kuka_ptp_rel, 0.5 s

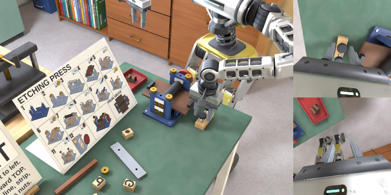R joints 132 66 -115 133 -68 89 -117, 304 -235 1042, 0 0 -100, 0 -100 0, 48. L joints 99 58 -111 113 -91 75 -111, 402 249 898, 0 0 -100, 26 -97 0, 42. Torso joints 407. Base. Camera 1111 743 1761, -48 -55 -68, -75 66 0

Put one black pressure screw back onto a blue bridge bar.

L: PTP_REL {A1 0.54, A2 0.17, A3 0.40, A4 0.23, A5 0.58, A6 0.73, A7 -0.04}
L: GRIP(0.3)
